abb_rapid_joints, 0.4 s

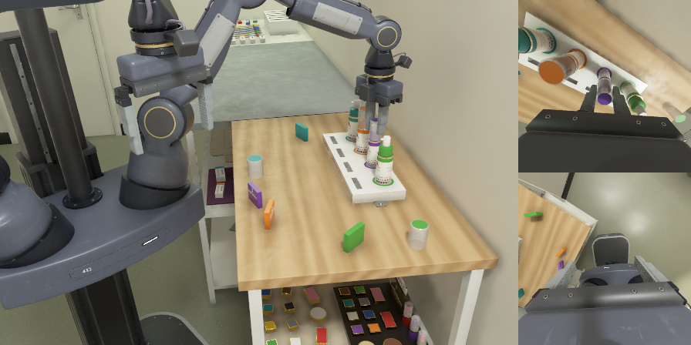R joints -48 30 1 74 -13 92 50, 372 55 310, 0 0 -100, 0 -100 0, 110. L joints 46 21 -8 74 -9 68 28, 330 619 132, 1 0 -100, 98 -19 1, 28. Torso joints 503. Base. Camera 925 -224 564, -69 54 -48, 64 76 -5
T_ROB_R: MoveAbsJ [-48.2,29.8,0.6,73.6,-13.4,91.9,50.1], vmax, fine, tool0;
T_ROB_R: g_MoveTo 110.0;
T_ROB_L: MoveAbsJ [46.2,21.3,-8.2,74.5,-9.1,68.1,28.0], vmax, fine, tool0;
T_ROB_L: g_MoveTo 28.1;
Set_torso [503.5];
Set_base [0.0,0.0,0.0];

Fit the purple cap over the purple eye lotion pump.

T_ROB_R: MoveAbsJ [-48.2,30.0,0.6,73.2,-13.4,92.2,50.1], vmax, fine, tool0;
T_ROB_L: MoveAbsJ [46.4,22.2,-8.4,75.2,-9.1,66.8,28.0], vmax, fine, tool0;
T_ROB_L: g_MoveTo 22.2;
Set_torso [502.3];
